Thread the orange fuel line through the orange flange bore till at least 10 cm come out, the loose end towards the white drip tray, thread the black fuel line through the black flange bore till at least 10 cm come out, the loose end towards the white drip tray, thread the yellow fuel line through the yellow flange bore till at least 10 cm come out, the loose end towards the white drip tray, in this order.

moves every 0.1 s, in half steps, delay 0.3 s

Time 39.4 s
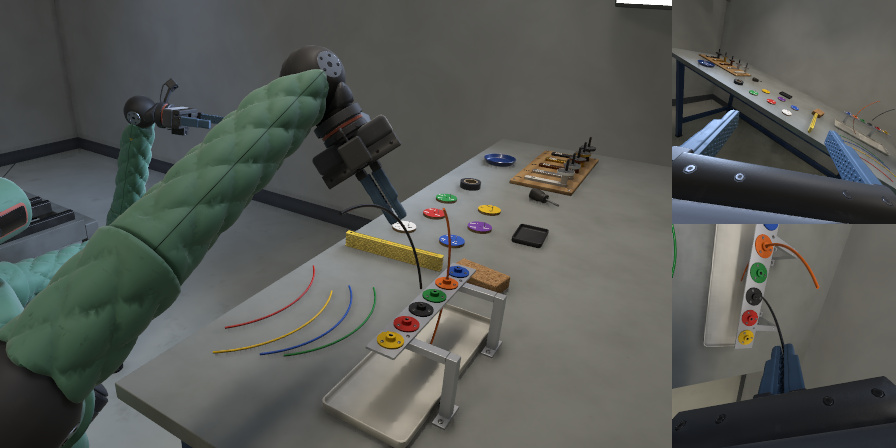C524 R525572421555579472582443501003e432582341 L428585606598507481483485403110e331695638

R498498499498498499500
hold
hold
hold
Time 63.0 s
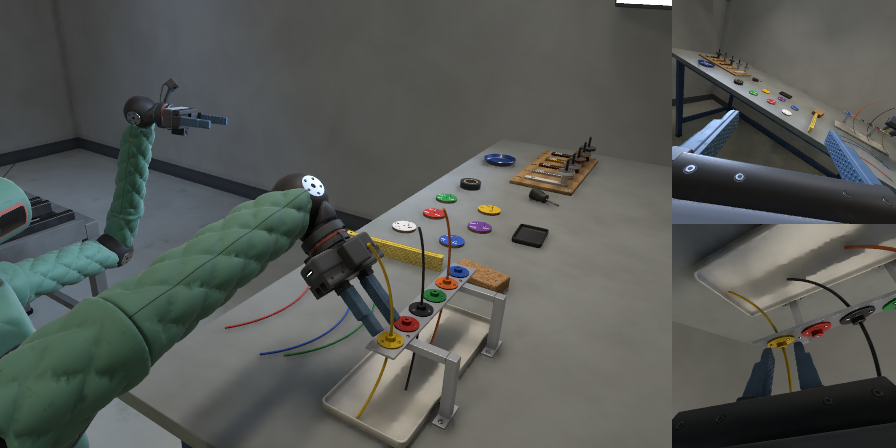C524 R521606409558563448570493571026e423589332 L428585606598507481483485403110e330696638

R438432552
R447442543500500500504
R460456533
R474474519
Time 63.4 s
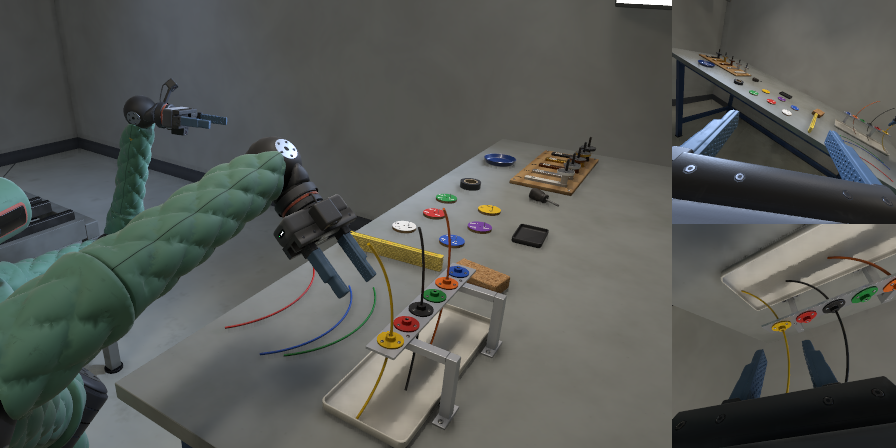C524 R511594419558563448570493571046e420582336 L428585606598507481483485403110e330696638

hold
hold
R498496499
hold
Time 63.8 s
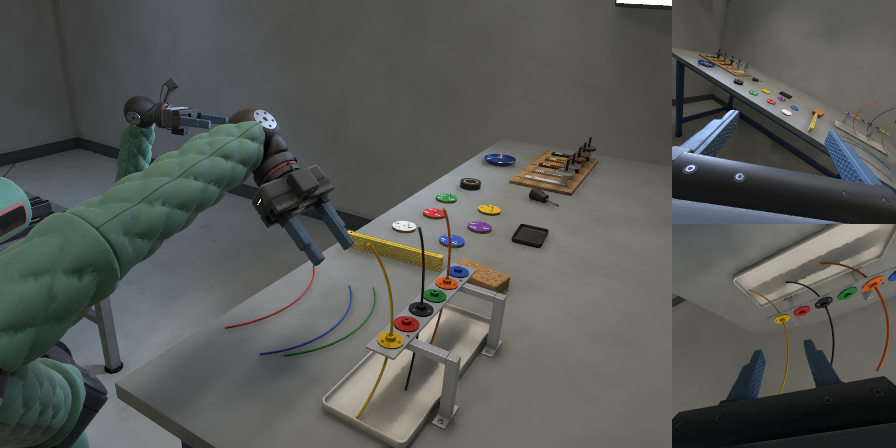C524 R504587425558563448570493571050e417575341 L428585606598507481483485403110e331695638

R497496500
hold
hold
hold
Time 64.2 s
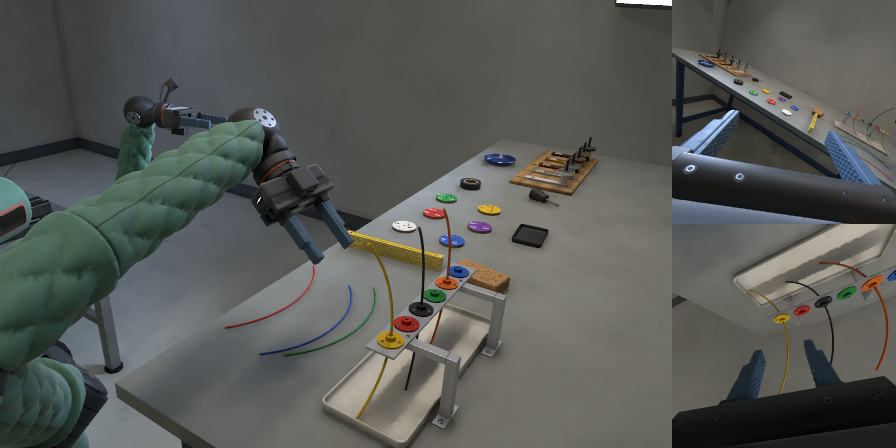C524 R504587425558563449570493571050e417575342 L428585606598507481483485403110e331695638

hold
hold
hold
hold
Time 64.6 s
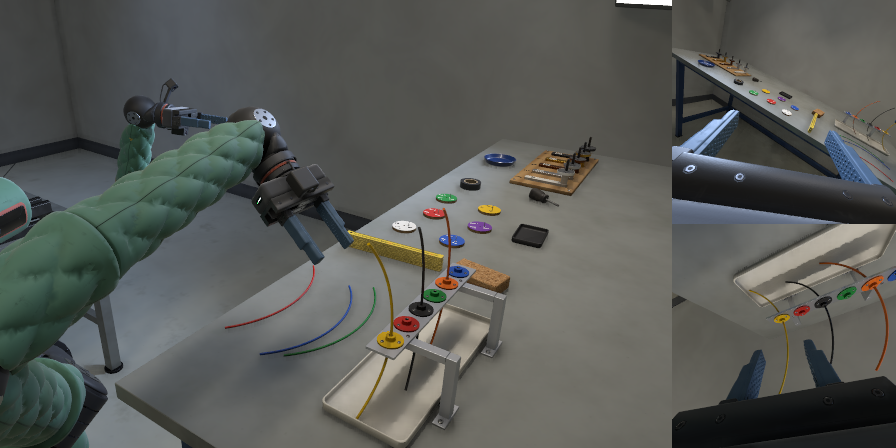C524 R504587425558563448570493571050e417575342 L428585606598507481483485403110e331695638

hold
hold
hold
hold
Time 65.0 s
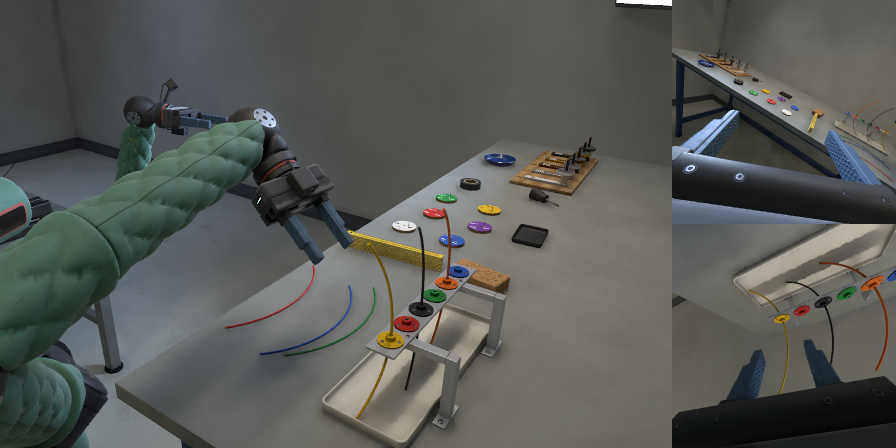C524 R504587425558563448570493571050e417575342 L428585606598507481483485403110e331695638

done
